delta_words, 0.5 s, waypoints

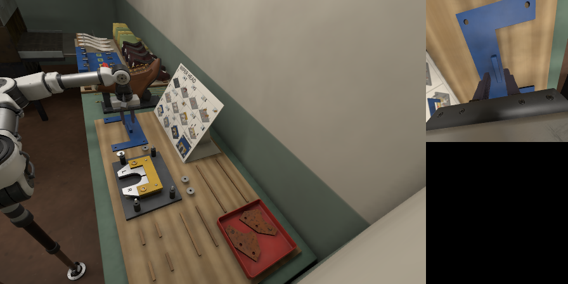R -313 582 763, 0 100 0, -86 -1 -51, 30. Base. Camera 649, 10 65 76, 99 -15 0

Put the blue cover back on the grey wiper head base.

R down 33 tipaway 1 B500500500
